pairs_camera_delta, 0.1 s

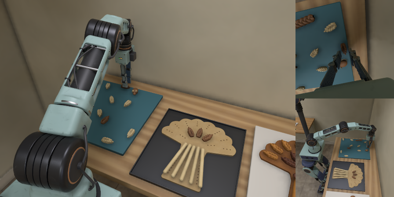R -106 -87 1143, 0 80 61, 35 -57 75, 30. Base. Camera 674, -1 -80 -60

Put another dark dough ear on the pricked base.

position x=+1 y=+10 z=+8 rotation rx=+0.0 ry=-0.1 rz=-0.1
